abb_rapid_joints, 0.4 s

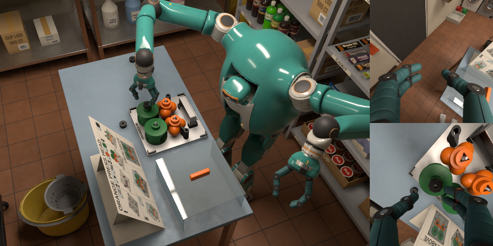R joints 94 70 -78 106 -82 85 112, 457 -230 158, 6 -1 -100, -56 83 -4, 49, tips 0 -34 145, 12 32 147, -12 32 146. L joints 76 119 -46 112 -86 71 -49, 424 503 380, 65 20 -74, 31 -95 1, 39, tips 0 29 146, 12 -27 147, -12 -27 147. Torso joints 487. Base. Camera 984 696 1376, -39 -47 -79, -80 60 3
T_ROB_R: MoveAbsJ [94.1,69.6,-77.6,105.7,-82.2,85.0,111.7], vmax, fine, tool0;
T_ROB_R: g_MoveTo 48.9;
T_ROB_R: Set_thumb [0.0,-34.2,145.3];
T_ROB_R: Set_index [11.5,32.0,146.5];
T_ROB_R: Set_middle [-11.5,31.7,146.2];
T_ROB_L: MoveAbsJ [75.5,119.0,-45.5,111.8,-86.2,71.2,-49.3], vmax, fine, tool0;
T_ROB_L: g_MoveTo 39.4;
T_ROB_L: Set_thumb [0.0,29.0,145.6];
T_ROB_L: Set_index [11.5,-27.4,146.8];
T_ROB_L: Set_middle [-11.5,-27.4,146.8];
Set_torso [486.9];
Set_base [0.0,0.0,0.0];

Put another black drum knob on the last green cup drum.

T_ROB_R: MoveAbsJ [93.0,70.1,-75.7,102.5,-87.5,82.6,78.5], vmax, fine, tool0;
T_ROB_R: g_MoveTo 49.8;
T_ROB_R: Set_thumb [0.0,-34.0,145.3];
T_ROB_R: Set_index [11.5,32.6,146.4];
T_ROB_R: Set_middle [-11.5,32.3,146.1];
T_ROB_L: g_MoveTo 39.9;
T_ROB_L: Set_thumb [0.0,29.4,145.9];
T_ROB_L: Set_index [11.5,-27.8,146.8];
T_ROB_L: Set_middle [-11.5,-27.8,146.8];
